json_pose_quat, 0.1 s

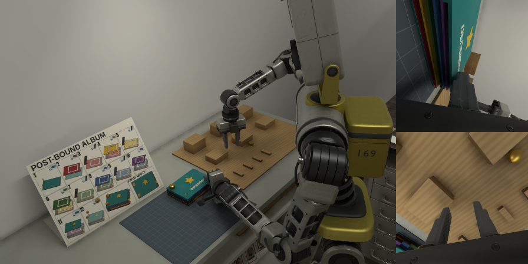R 360 -374 71, 0 0 -100, -89 -46 0, 38. L 425 -165 47, 55 -79 -28, 16 -23 96, 0. Base. Camera 134 1005 973, 22 -83 -51, -97 -21 -8
{"right": {"position": [0.360, -0.374, 0.071], "rotation": [0.002, -0.855, 0.518, -0.002], "gripper": 0.038}, "left": {"position": [0.425, -0.165, 0.047], "rotation": [0.572, 0.764, 0.239, 0.179], "gripper": 0.000}, "base": [0.000, 0.000, 0.000]}

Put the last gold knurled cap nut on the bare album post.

{"right": {"position": [0.339, -0.404, 0.070], "rotation": [0.000, -0.894, 0.447, 0.000]}, "left": {"position": [0.424, -0.165, 0.044], "rotation": [0.568, 0.767, 0.240, 0.178]}}
